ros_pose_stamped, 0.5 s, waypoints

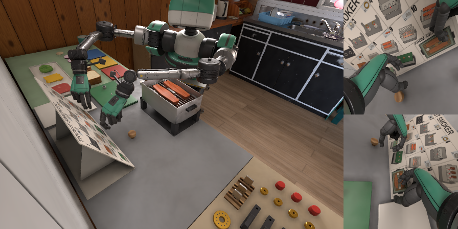R 593 -312 86, -1 0 -100, 81 58 -1, 42, tips 15 19 124, 24 75 125, 6 75 125, -10 40 66, -21 39 60. L 645 -135 78, -1 1 -100, -94 33 1, 42, tips 15 -19 124, 23 -75 125, 6 -76 125, -10 -40 66, -22 -39 60. Base. Camera 1096 291 638, -72 -25 -65, -39 92 7
right_pose: {position: {x: 0.5930, y: -0.3124, z: 0.0855}, orientation: {x: -0.458, y: -0.889, z: 0.002, w: 0.002}}
right_gripper: {position: 0.0416}
right_thumb: {thumb_x: 0.0151, thumb_y: 0.0187, thumb_z: 0.1244}
right_index: {index_x: 0.0236, index_y: 0.0754, index_z: 0.1251}
right_middle: {middle_x: 0.0062, middle_y: 0.0752, middle_z: 0.1250}
right_ring: {ring_x: -0.0096, ring_y: 0.0402, ring_z: 0.0662}
right_little: {little_x: -0.0214, little_y: 0.0389, little_z: 0.0599}
left_pose: {position: {x: 0.6450, y: -0.1348, z: 0.0777}, orientation: {x: 0.580, y: -0.815, z: -0.006, w: 0.003}}
left_gripper: {position: 0.0418}
left_thumb: {thumb_x: 0.0148, thumb_y: -0.0187, thumb_z: 0.1239}
left_index: {index_x: 0.0234, index_y: -0.0752, index_z: 0.1250}
left_middle: {middle_x: 0.0064, middle_y: -0.0756, middle_z: 0.1253}
left_ring: {ring_x: -0.0102, ring_y: -0.0404, ring_z: 0.0663}
left_little: {little_x: -0.0217, little_y: -0.0387, little_z: 0.0597}
base: {forward: 0.0000, left: 0.0000, turn_left: 0.000}

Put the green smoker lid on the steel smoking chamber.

right_pose: {position: {x: 0.5929, y: -0.3115, z: 0.0859}, orientation: {x: -0.457, y: -0.889, z: 0.002, w: 0.002}}
right_gripper: {position: 0.0419}
right_thumb: {thumb_x: 0.0152, thumb_y: 0.0185, thumb_z: 0.1244}
right_index: {index_x: 0.0236, index_y: 0.0756, index_z: 0.1252}
right_middle: {middle_x: 0.0062, middle_y: 0.0754, middle_z: 0.1251}
right_ring: {ring_x: -0.0097, ring_y: 0.0399, ring_z: 0.0654}
right_little: {little_x: -0.0209, little_y: 0.0389, little_z: 0.0602}
left_pose: {position: {x: 0.6459, y: -0.1428, z: 0.0747}, orientation: {x: 0.580, y: -0.815, z: -0.006, w: 0.003}}
left_gripper: {position: 0.0414}
left_thumb: {thumb_x: 0.0148, thumb_y: -0.0186, thumb_z: 0.1239}
left_middle: {middle_x: 0.0064, middle_y: -0.0758, middle_z: 0.1250}
left_ring: {ring_x: -0.0102, ring_y: -0.0405, ring_z: 0.0664}
left_little: {little_x: -0.0214, little_y: -0.0387, little_z: 0.0597}
base: {forward: 0.0001, left: 0.0001, turn_left: 0.000}
